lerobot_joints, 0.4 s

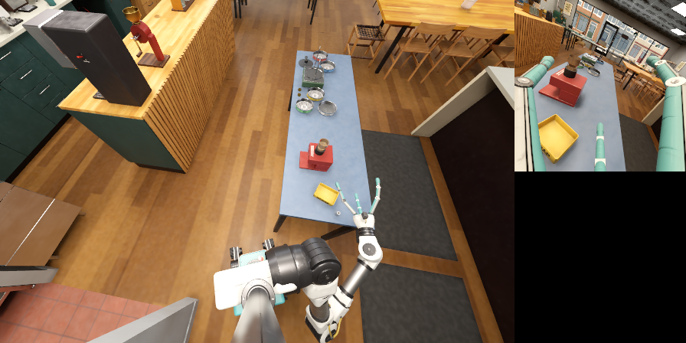R joints -37 -1 71 129 -83 41 -140, 282 -558 285, 95 -31 -7, -31 -94 -9, 175, tips 0 -96 200, 83 48 200, -83 48 200. Torso joints 380. Base. Camera 55 -8 1086, 46 -10 -88, -21 -98 0
{"j1.pos": -36.9, "j2.pos": -1.4, "j3.pos": 70.9, "j4.pos": 128.9, "j5.pos": -82.6, "j6.pos": 40.7, "j7.pos": -139.6, "grip.pos": 100, "thumb_x.pos": 0.0, "thumb_y.pos": -96.2, "thumb_z.pos": 199.6, "index_x.pos": 83.2, "index_y.pos": 48.0, "index_z.pos": 199.6, "middle_x.pos": -83.2, "middle_y.pos": 48.0, "middle_z.pos": 199.6, "t1.pos": 380.1, "forward.pos": 0.0, "left.pos": 0.0, "turn_left.pos": 0.0}

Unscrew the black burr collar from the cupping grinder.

{"j1.pos": -36.9, "j2.pos": -1.1, "j3.pos": 70.9, "j4.pos": 128.5, "j5.pos": -82.5, "j6.pos": 40.8, "j7.pos": -139.6, "grip.pos": 100, "thumb_x.pos": 0.0, "thumb_y.pos": -96.2, "thumb_z.pos": 199.6, "index_x.pos": 83.2, "index_y.pos": 47.9, "index_z.pos": 199.6, "middle_x.pos": -83.2, "middle_y.pos": 48.0, "middle_z.pos": 199.6, "t1.pos": 380.1, "forward.pos": 1.4, "left.pos": 4.2, "turn_left.pos": 0.6}
